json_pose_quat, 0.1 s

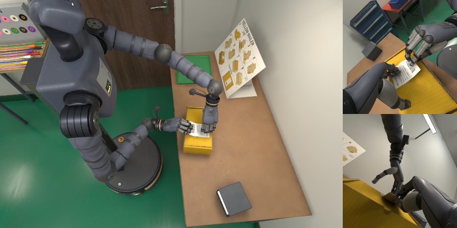R 468 -109 965, 84 -21 -50, 48 -13 87, 0, tips 16 41 124, 23 51 125, 5 53 123, -12 47 121, -27 50 109. L 546 -84 959, -3 19 -98, 21 96 18, 79, tips 15 0 124, 21 -94 125, 4 -93 125, -13 -95 121, -27 -95 106. Base. Camera 360 -575 1901, 2 51 -86, 99 -10 -4
{"right": {"position": [0.468, -0.109, 0.965], "rotation": [0.393, 0.685, 0.531, 0.308], "gripper": 0.000, "thumb": [0.016, 0.041, 0.124], "index": [0.023, 0.051, 0.125], "middle": [0.005, 0.053, 0.123], "ring": [-0.012, 0.047, 0.121], "little": [-0.027, 0.050, 0.109]}, "left": {"position": [0.546, -0.084, 0.959], "rotation": [0.024, -0.104, -0.990, -0.096], "gripper": 0.079, "thumb": [0.015, 0.000, 0.124], "index": [0.021, -0.094, 0.125], "middle": [0.004, -0.093, 0.125], "ring": [-0.013, -0.095, 0.121], "little": [-0.027, -0.095, 0.106]}, "base": [0.000, 0.000, 0.000]}

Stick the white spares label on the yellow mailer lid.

{"right": {"position": [0.468, -0.109, 0.966], "thumb": [0.016, 0.044, 0.123], "index": [0.022, 0.047, 0.124], "middle": [0.005, 0.051, 0.123], "ring": [-0.012, 0.047, 0.120], "little": [-0.027, 0.051, 0.109]}, "left": {"position": [0.546, -0.083, 0.956], "rotation": [0.026, -0.103, -0.989, -0.100], "gripper": 0.080, "middle": [0.004, -0.095, 0.125], "ring": [-0.013, -0.094, 0.121]}}
